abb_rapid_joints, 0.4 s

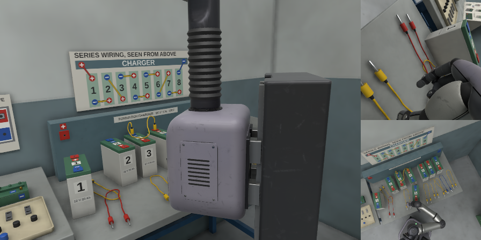R joints 108 146 76 142 -86 -66 -50, 242 -345 130, 13 -20 -97, 76 65 -4, 27, tips 13 12 104, 13 66 106, 5 36 62, -8 34 56. Torso joints 705. Base. Camera -65 496 503, 31 -92 -22, -95 -31 -4
MoveAbsJ [108.2,145.7,76.2,142.3,-85.6,-66.3,-50.4], vmax, fine, tool0;
g_MoveTo 27.0;
Set_thumb [12.7,11.8,104.3];
Set_index [12.7,66.4,105.6];
Set_middle [4.8,36.3,62.2];
Set_ring [-8.3,33.5,56.0];
Set_torso [705.2];
Set_base [0.0,0.0,0.0];

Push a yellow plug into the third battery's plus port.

MoveAbsJ [92.0,145.4,57.6,140.9,-99.9,-31.0,-59.4], vmax, fine, tool0;
g_MoveTo 27.1;
Set_thumb [12.8,11.7,104.3];
Set_middle [4.8,36.4,62.3];
Set_ring [-8.3,33.3,56.6];
Set_base [-0.1,-0.2,0.0];
